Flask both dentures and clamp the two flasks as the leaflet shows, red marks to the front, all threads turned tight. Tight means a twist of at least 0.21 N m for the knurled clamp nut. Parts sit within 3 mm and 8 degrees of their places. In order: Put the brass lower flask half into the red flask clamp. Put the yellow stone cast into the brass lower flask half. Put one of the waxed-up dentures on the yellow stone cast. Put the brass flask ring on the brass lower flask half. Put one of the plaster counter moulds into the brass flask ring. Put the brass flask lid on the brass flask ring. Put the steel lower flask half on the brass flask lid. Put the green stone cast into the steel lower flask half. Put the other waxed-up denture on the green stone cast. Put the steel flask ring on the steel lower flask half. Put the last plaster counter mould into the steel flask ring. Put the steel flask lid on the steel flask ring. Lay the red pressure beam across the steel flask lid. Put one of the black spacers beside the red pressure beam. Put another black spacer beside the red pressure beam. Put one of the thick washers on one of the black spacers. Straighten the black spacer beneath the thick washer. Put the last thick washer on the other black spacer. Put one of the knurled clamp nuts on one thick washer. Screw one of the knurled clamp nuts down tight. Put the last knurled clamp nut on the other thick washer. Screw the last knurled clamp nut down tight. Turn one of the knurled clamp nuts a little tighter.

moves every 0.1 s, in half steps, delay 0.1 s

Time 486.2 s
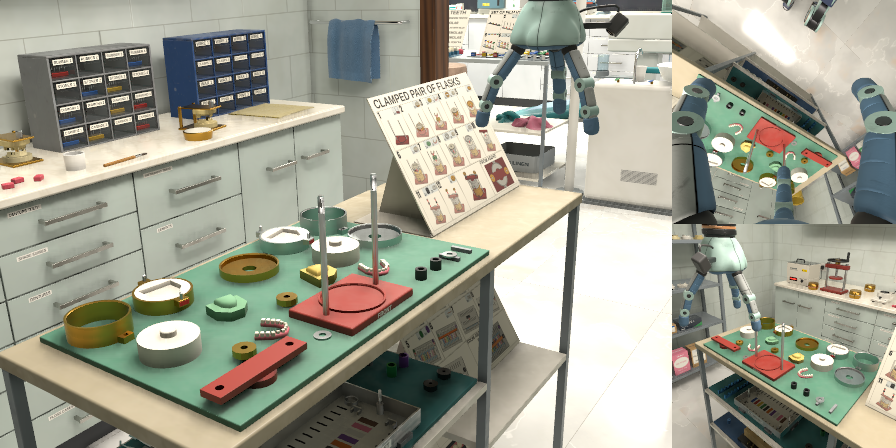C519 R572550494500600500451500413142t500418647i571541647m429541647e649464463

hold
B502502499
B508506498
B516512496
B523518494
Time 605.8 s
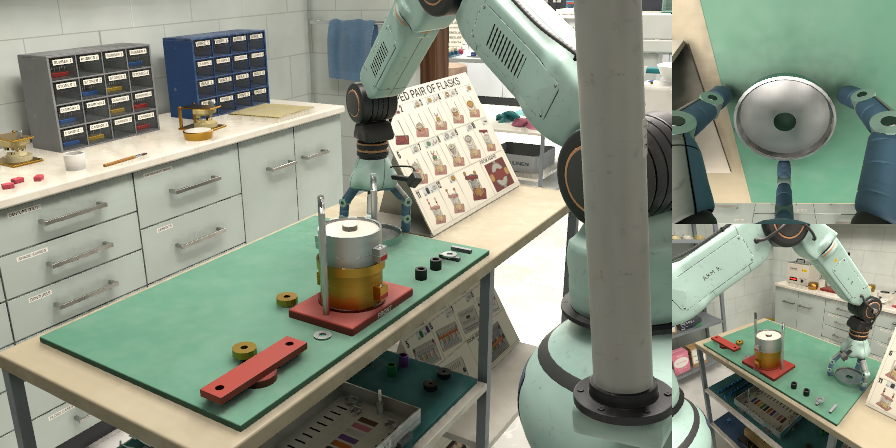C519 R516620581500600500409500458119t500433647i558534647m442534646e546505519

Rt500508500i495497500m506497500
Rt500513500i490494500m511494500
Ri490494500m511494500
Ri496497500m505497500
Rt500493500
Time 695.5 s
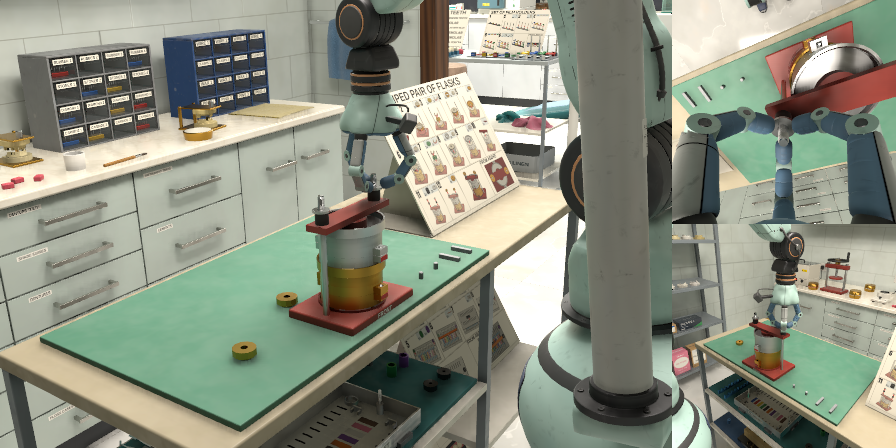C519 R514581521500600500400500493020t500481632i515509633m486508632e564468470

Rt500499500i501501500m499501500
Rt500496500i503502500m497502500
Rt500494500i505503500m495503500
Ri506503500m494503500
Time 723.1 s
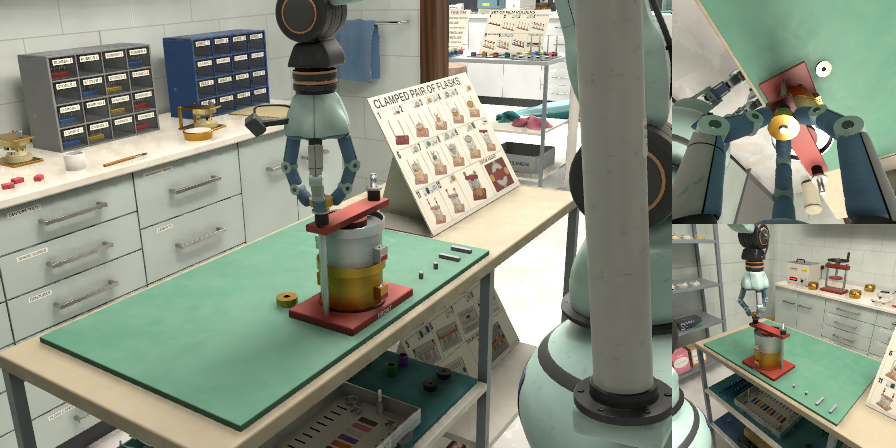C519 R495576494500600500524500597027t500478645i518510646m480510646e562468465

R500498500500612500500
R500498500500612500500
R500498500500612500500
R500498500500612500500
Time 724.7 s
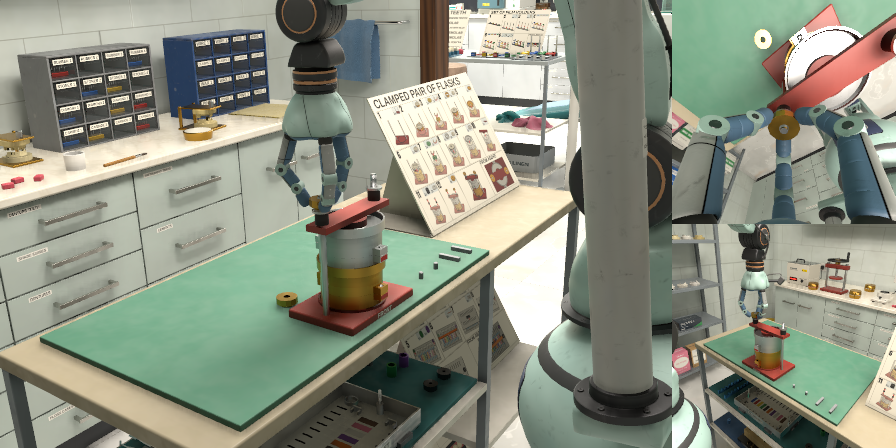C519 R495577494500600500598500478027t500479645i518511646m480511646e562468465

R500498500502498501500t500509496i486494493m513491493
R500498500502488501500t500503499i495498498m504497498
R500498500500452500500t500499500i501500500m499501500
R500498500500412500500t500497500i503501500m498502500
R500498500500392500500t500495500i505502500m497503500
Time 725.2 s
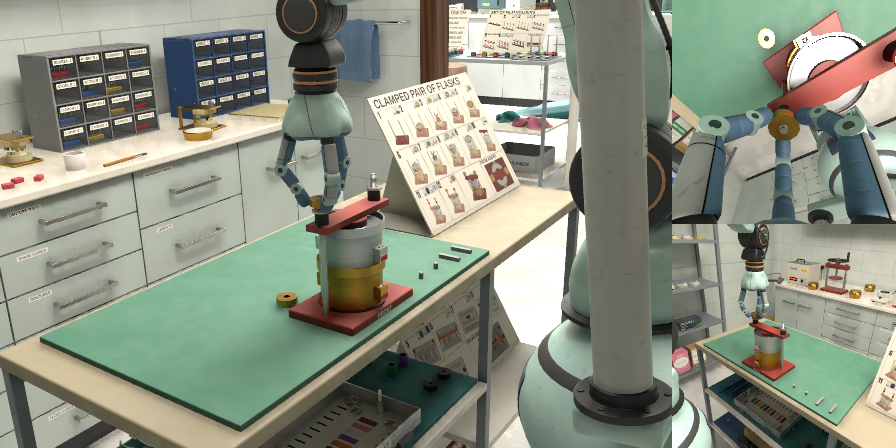C519 R495576494500600500600500503031t500477646i519512647m478511647e563467464

R501500498500388500500t500492500i508504500m495504500
R500502500500388500500t500494501i506503500
R500500500500388500500m497502500
R500500500500388500500
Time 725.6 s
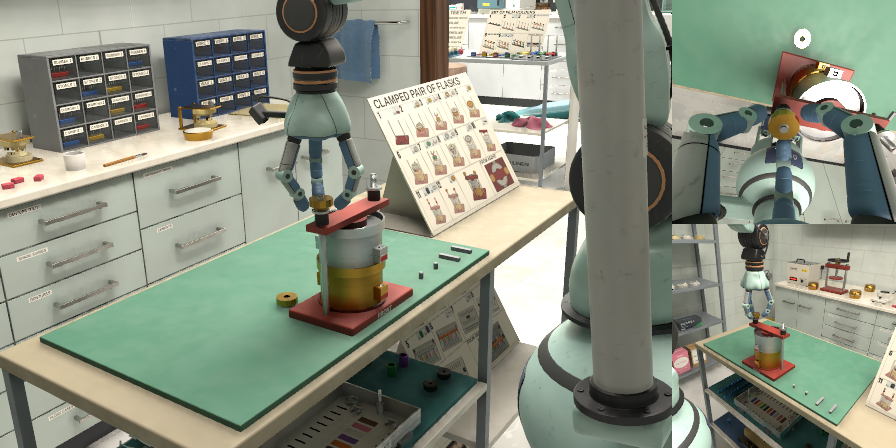C519 R495576494500600500564500577045t500470646i526515646m473515647e563467464

R500500500500388500500
R500500500500390500500
R500500500500390500500
R500500500500388500500
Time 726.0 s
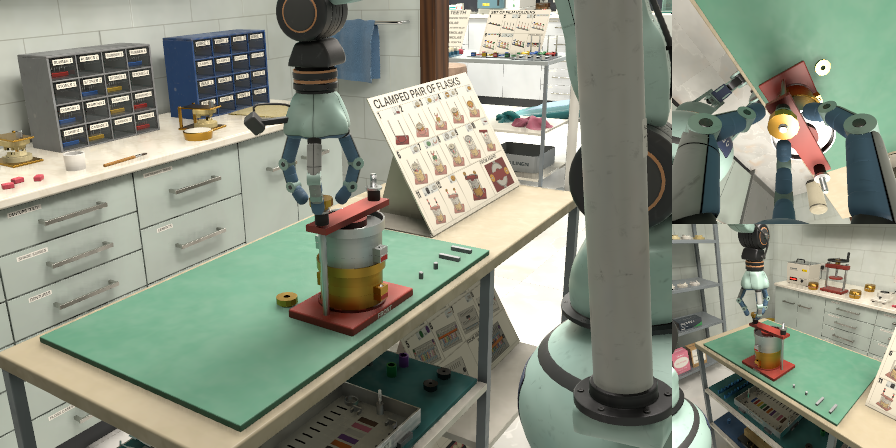C519 R495576494500600500486500599046t500469647i527515646m473515647e563467464

R500500500500388500500
R500500500502388501500
R500500500502388501500
R500500500501388498500
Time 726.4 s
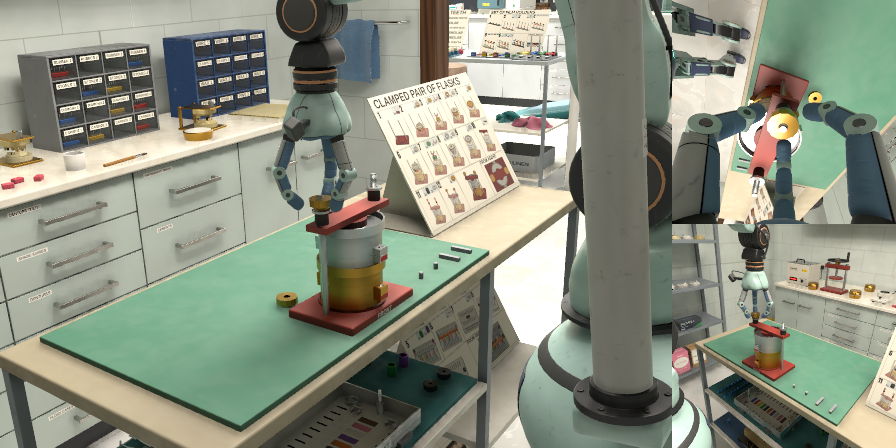C519 R495576494499600500417500556046t500469647i527515646m473515647e563467464

R500500500501388498500
R500500500500388500500
R500500500500388500500
R500500500500390500500
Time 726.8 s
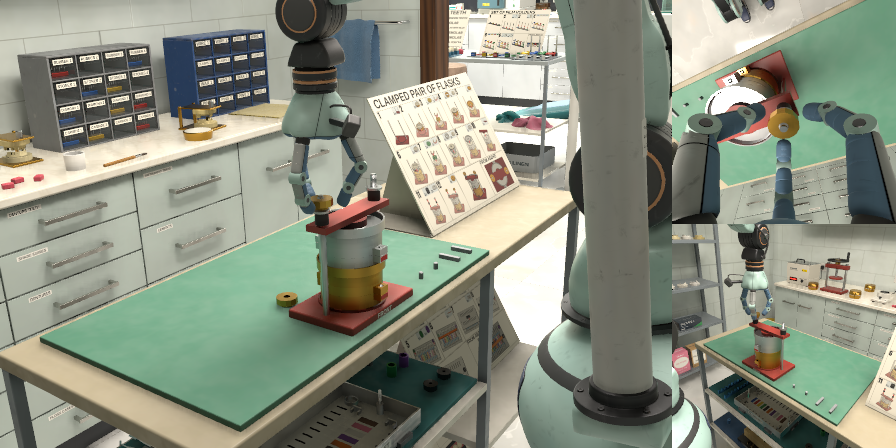C519 R495576494500600500403500476046t500469647i527515646m473515647e563467464

R500500500500388500500
R500500500502386501500
R500500500502388501500
R500500500500388500500
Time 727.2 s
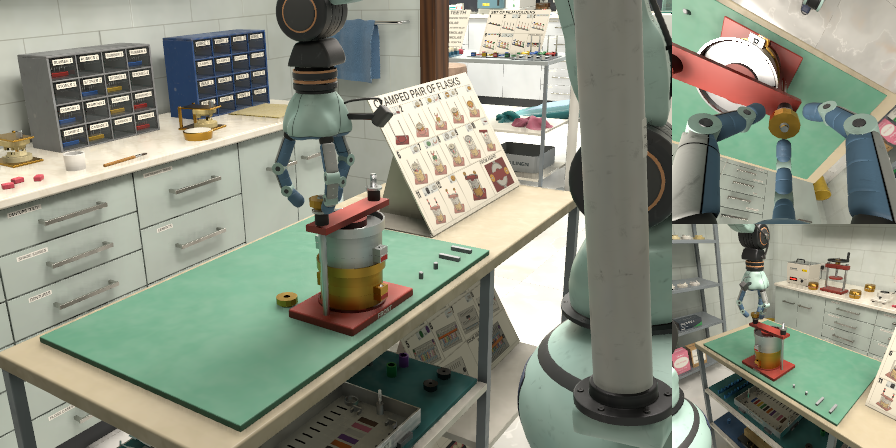C519 R495576494500600500453500412046t500469647i527515646m473515647e563467464

R500500500501388498500
R500500500502390501500
R500500500500390500500
R500500500500388500500
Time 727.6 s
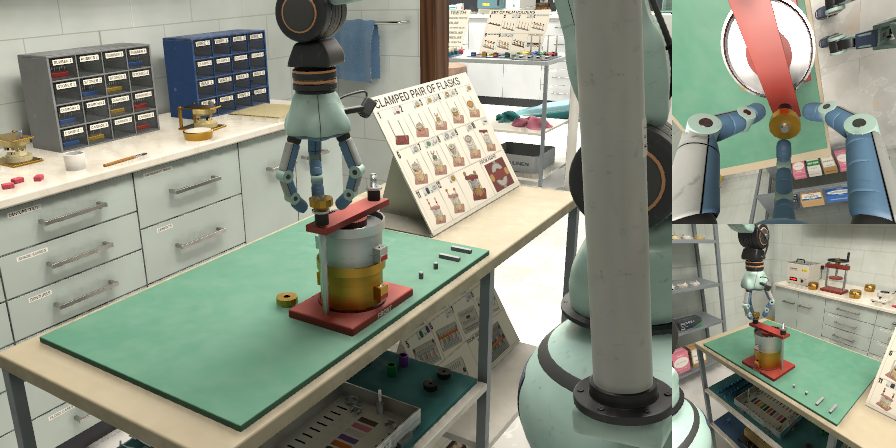C519 R495576494500600500534500406046t500469647i527515646m473515647e563467464

R500500500500394500500
R500500500500434500500
hold
hold
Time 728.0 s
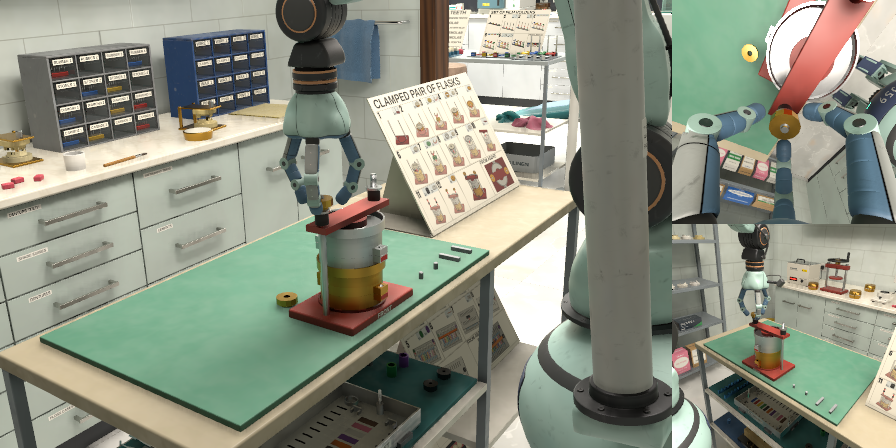C519 R495576494500600500582500442046t500469647i527515646m473515647e562468465

hold
hold
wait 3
Rt500512500i490494500m510494500
hold
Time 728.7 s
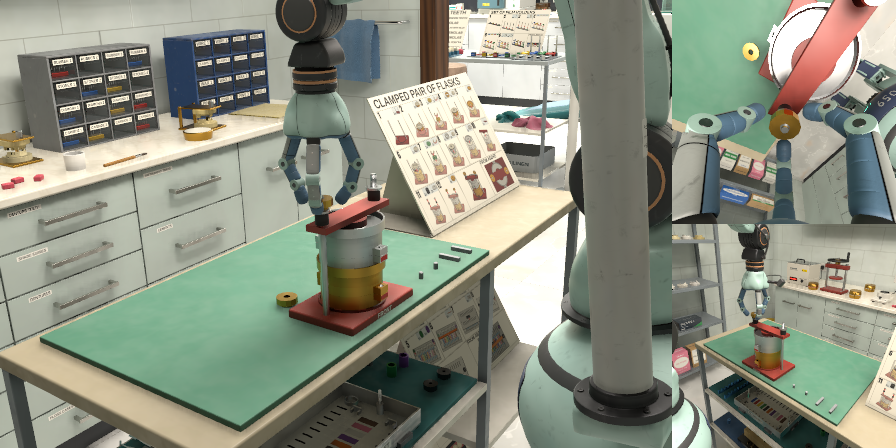C519 R495576494500600500582500442042t500472647i526515647m474515647e562468465

R500502500500504500500t500508500i493496500m507496500
R500502500500514500500t500504498i494497498m506497498
R502502501500552500500t500509495i488493493m512493493
R502500501500590500500t500515492i481490489m518489489
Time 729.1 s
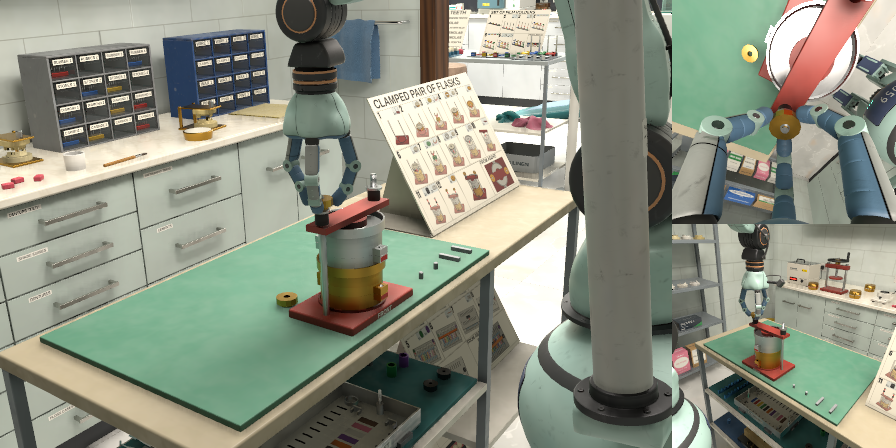C519 R495577494500600500570500428029t500479646i520511647m480512647e563468465

R500500500500606500500t500515493m518489490
R500500500500610500500i482491491
R500498500500612500500t500514494
R500498500500612500500
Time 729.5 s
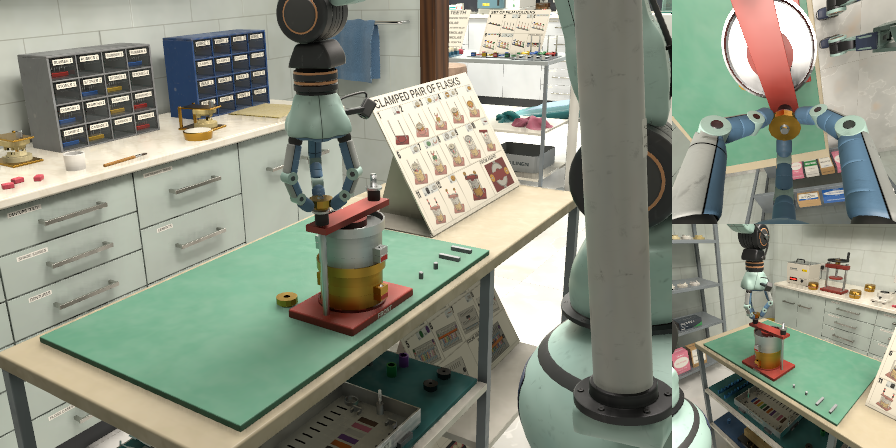C519 R495577494500600500496500400027t500479646i519510646m481511646e563468464

R500500500500612500500
R500500500500610500500
R498498499500612500500
R498500499499612502500
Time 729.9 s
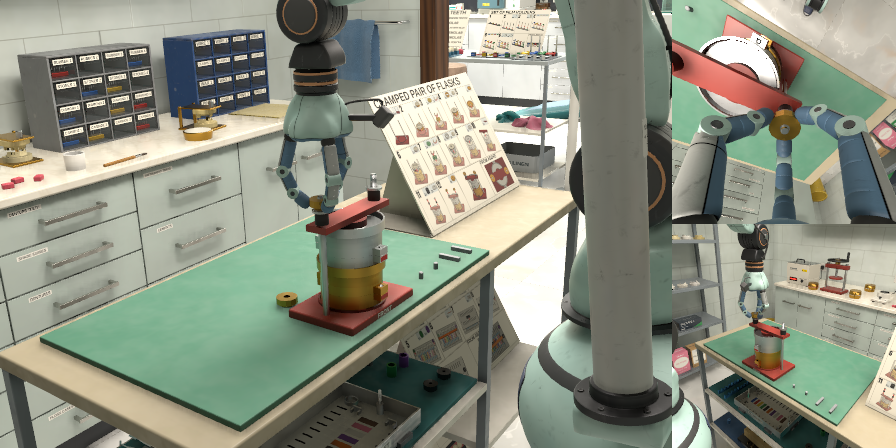C519 R495577494500600500423501436027t500479646i519510646m481511646e562468464

R498500499499610502500
R499498502498610499500
R497500501498612499500
R497500501500612500500m516489491
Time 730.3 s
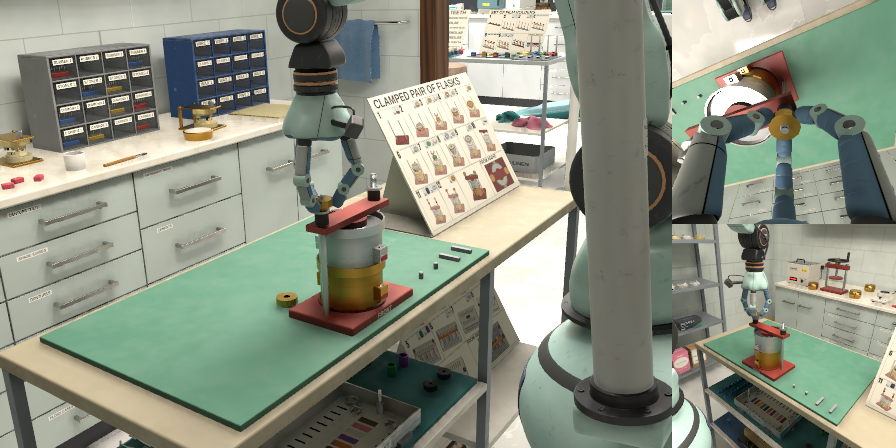C519 R495577494501600500401501514027t500479646i520510646m481511646e562468465

R500498500500612500500
R499500502499612502500
R499500502499610502500
R499498502500610500500
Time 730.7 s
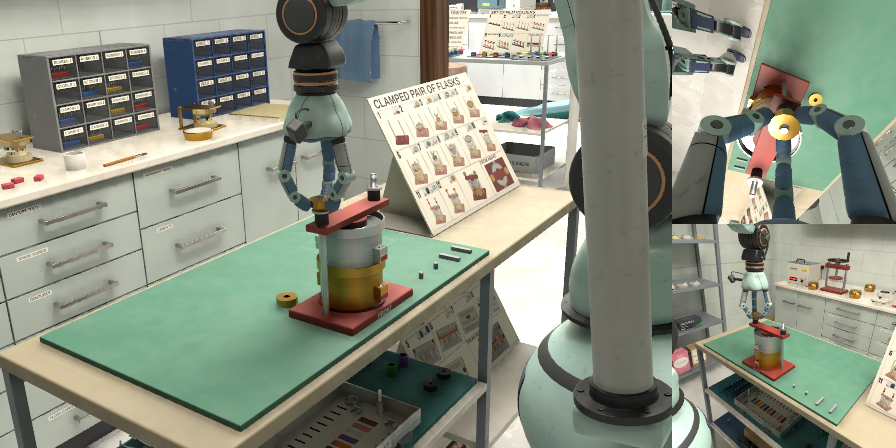C519 R495577494500600499444500583027t500479646i519510646m481510646e562468465

R499500502500612500500
R499500502500612500500
R499500502500610500500
R499500502500612500500
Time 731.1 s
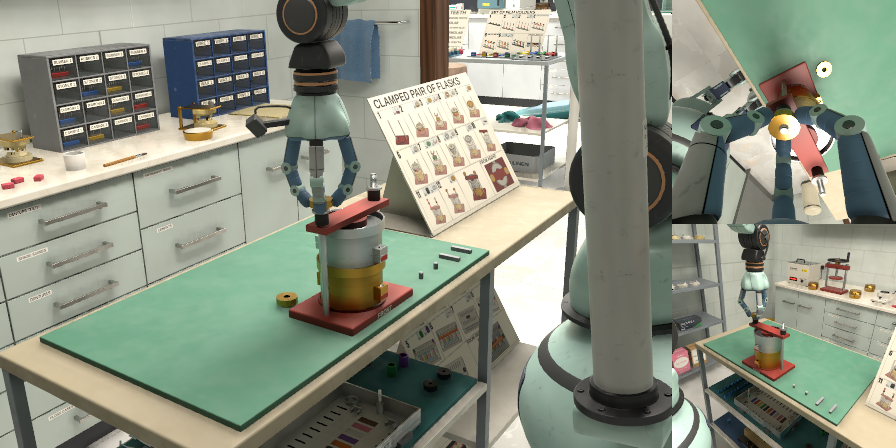C519 R495577494500600499524501597027t500479646i519510646m481510646e562468465

R499500502500612500500
R499500502500612500500
R499500502500612500500
R500500500500610500500
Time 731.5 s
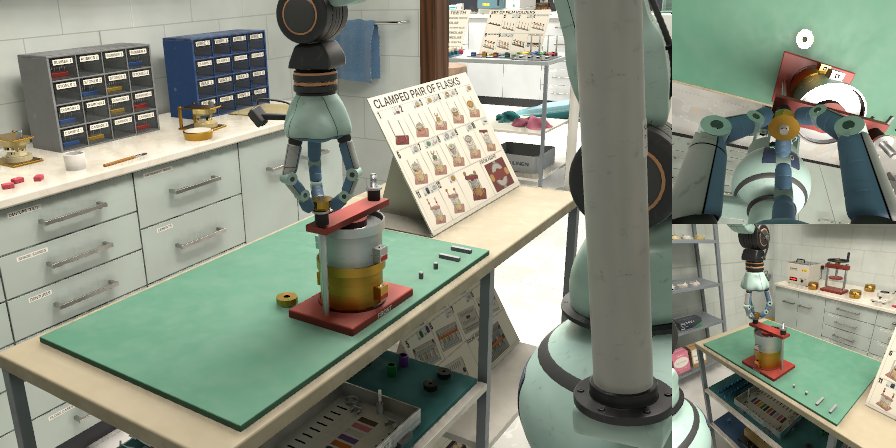C519 R495577494500600499588500548027t500479646i519511646m480510646e562468465

R500500500500612500500
R500500500500604500500
R500498500500566500500
hold
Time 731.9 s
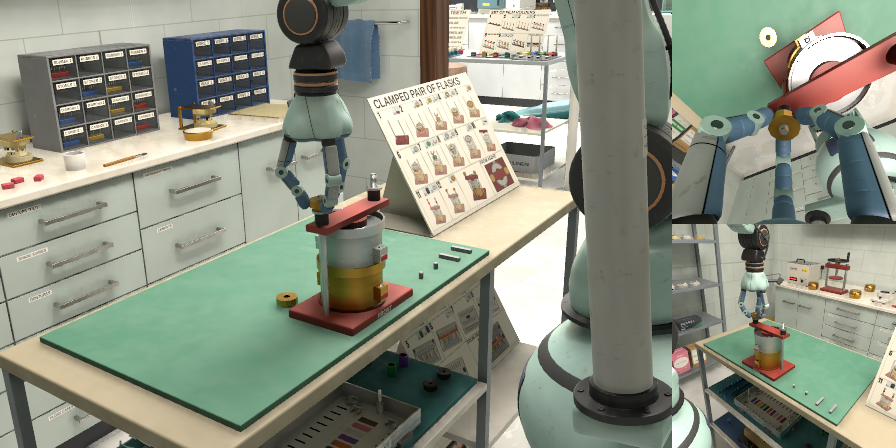C519 R495577494499600500598500480027t500479646i519511646m480510646e563468465

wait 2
Rt500507497i491495496m509494496
Rt500501500i499500500m501500500
Rt500498500i502501500m498501500
R500500500t500496500i503502500m497502500
Rt500492500i506503500m494504500
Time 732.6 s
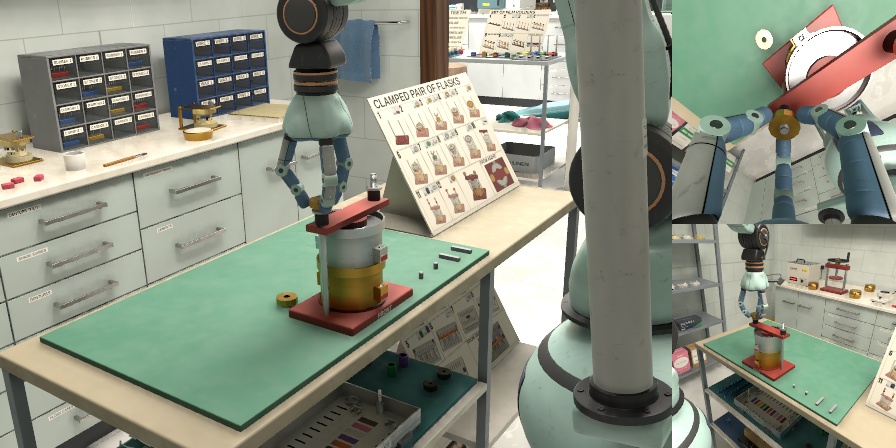C519 R495577494500600500598500479033t500476646i521512646m478512646e563468465

Ri506503500m494504500
Ri504502500m497503500
Rm499501500
R499488502
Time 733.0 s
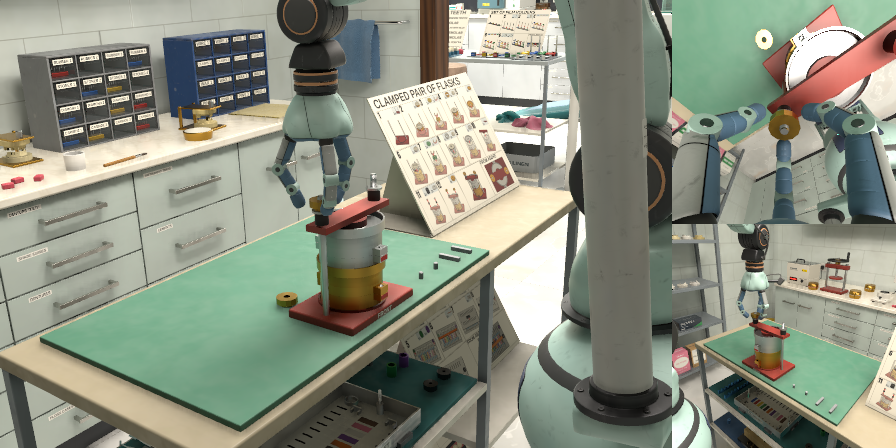C519 R495577494500600500598500479045t500470647i526515646m474515646e563468464

R499468502497500503500
R487454514496486505500
R464450536496460505500
R441460554495438502500
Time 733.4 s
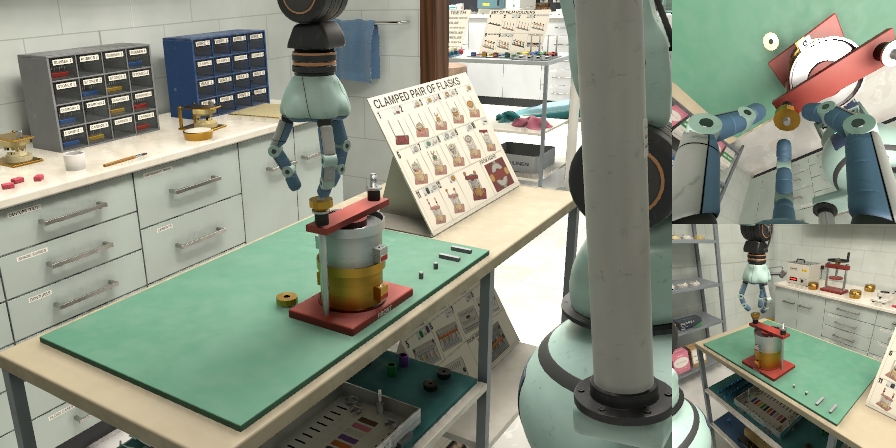C519 R492568498497600497600503493045t500470647i526515646m474515646e563467465

R428478568493426502500
R424496571493418502500
R428508568495416502500
R442528556495416502500
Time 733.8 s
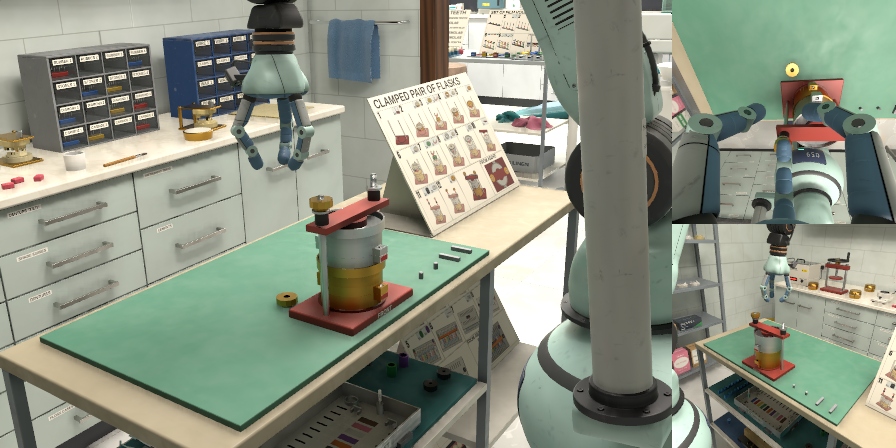C519 R476566512499600491587505549045t500470647i526515646m474515646e547475476

R461556539493416502500
R483582519494422500500
R504600499496434499500
R520606486500442500500
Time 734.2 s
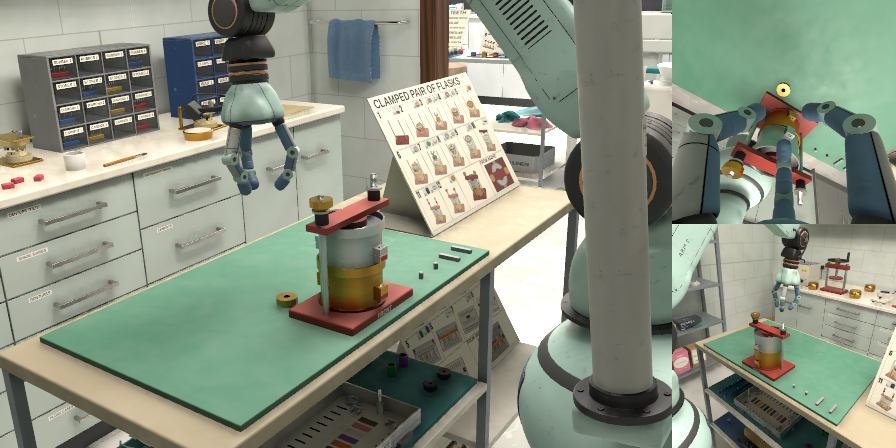C519 R472582517507599487547508588045t500470647i526515646m474515646e535484483

R526608481501446503500
R524606481499450502500
R523598483500454500500
R518582485502460501500
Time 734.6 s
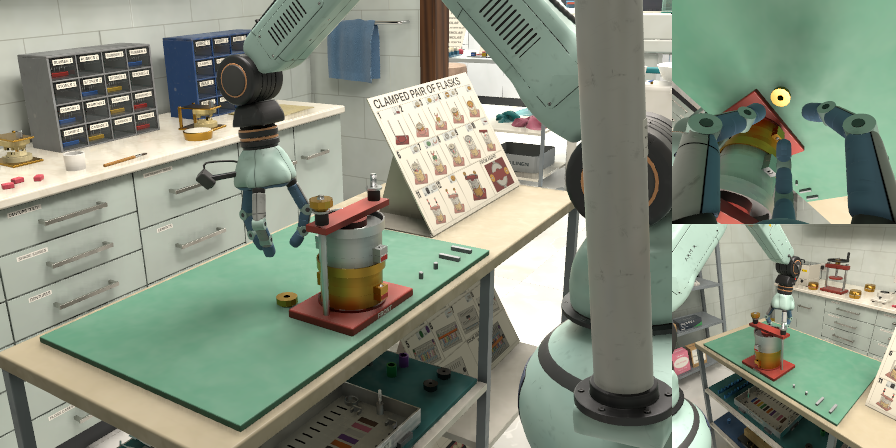C519 R477605513510599490511509599045t500470647i526515646m474515646e530489485

R515560488502470501500
R509534493500484500500
R505514498
R500502500
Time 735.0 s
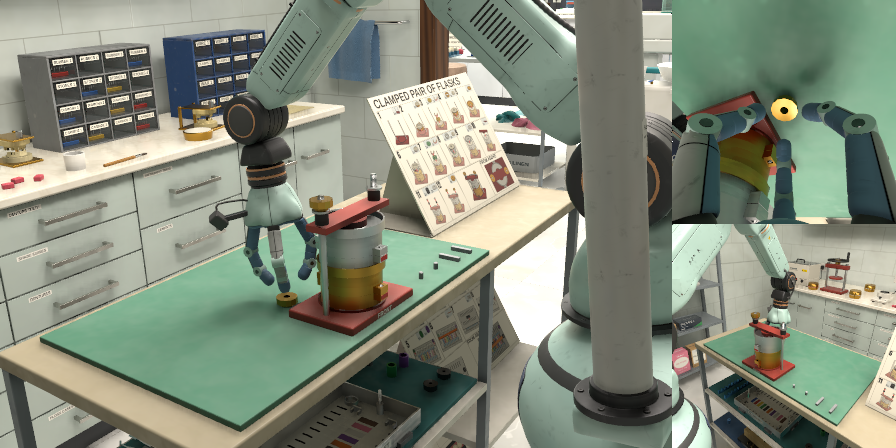C519 R479614511512599492496509600045t500470647i526515646m474515646e527492486

R500500500500500500500
hold
R500508500
R499520497
R499528496
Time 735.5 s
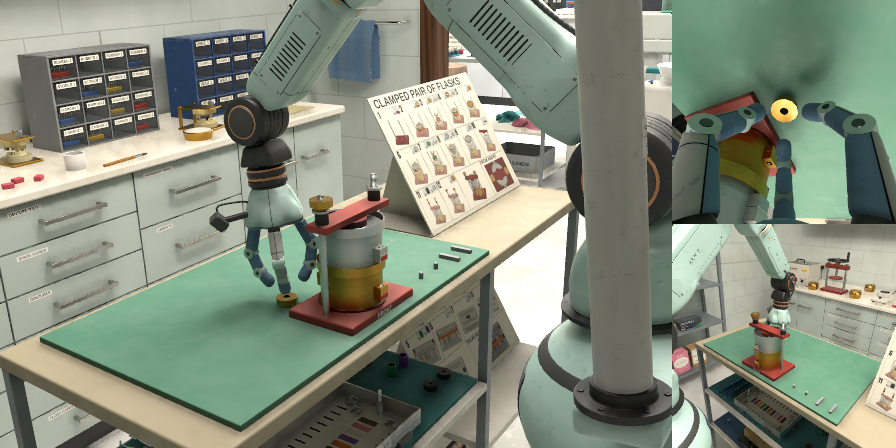C519 R479615511512599492496509600045t500470647i526515646m474515646e526493486

R499530496
R501522498
R500510500
hold
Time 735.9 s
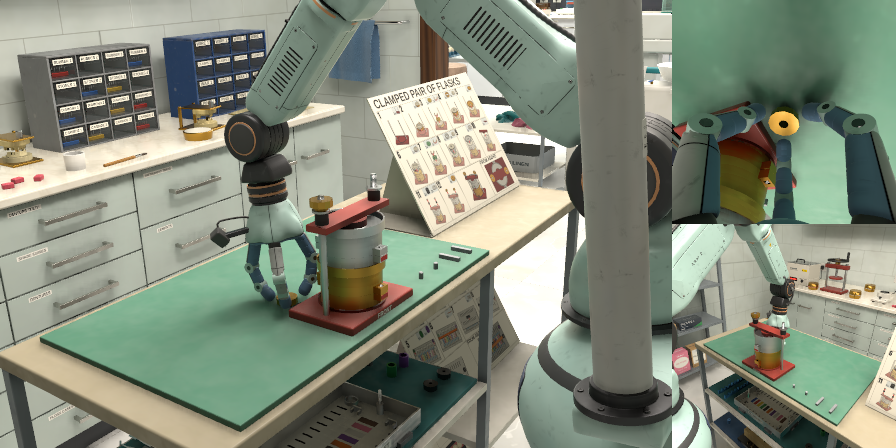C519 R479620511512599492496509600045t500470647i526515646m474515646e524495487

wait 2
Rt500512500i490495500m510494500
hold
Rt500511500i490495500m510494500
Rt500501498i498499498m502499498
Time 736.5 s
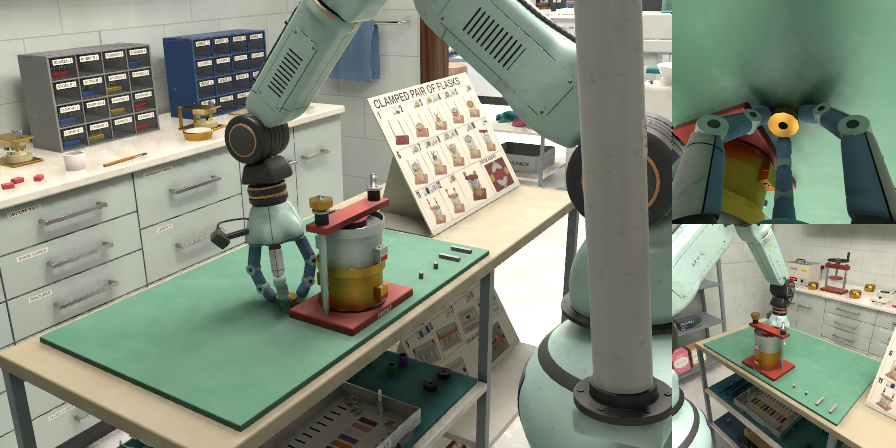C519 R479620511512599492496509600030t500478647i520512647m480512647e524495487

Rt500505496i493496495m507496495
Rt500509495i488493493m512493493
R500490500500492500500t500509496
R500470500500476500500i489494495
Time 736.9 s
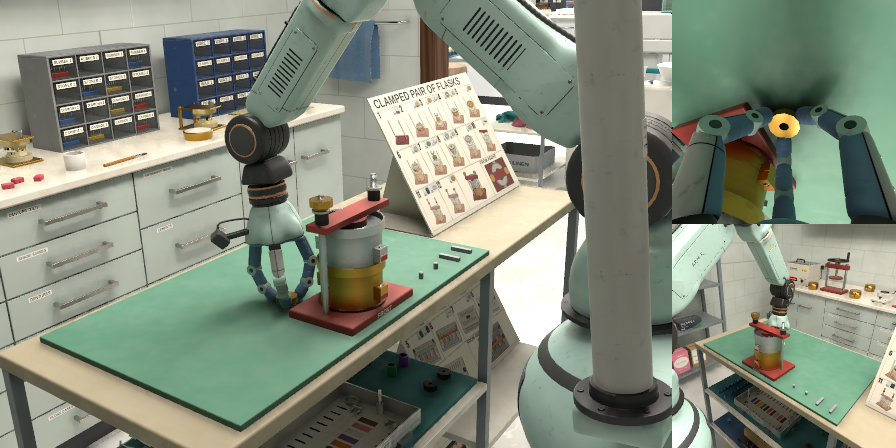C519 R479620511512599492495509600029t500478646i519511646m480511646e525495487

R500444500500456500500
R501420498500438500500
R501404498500426500500
R501396498500420500500
